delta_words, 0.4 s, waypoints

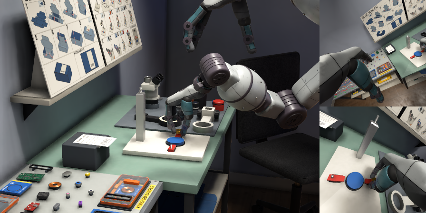R 75 615 1725, 0 100 -2, -82 1 57, 3, tips 19 43 154, 28 76 154, 9 55 93. L 151 236 1267, 0 100 0, 98 0 -22, 119, tips 22 14 152, 30 -130 154, 6 -130 154. Base. Camera 662, 0 30 96, 100 -1 0

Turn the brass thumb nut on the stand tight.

R right 2 away 4 tipaway 0 open 10t502494500i495509500m500500500 L right 1 up 1 away 1 tipaway 0
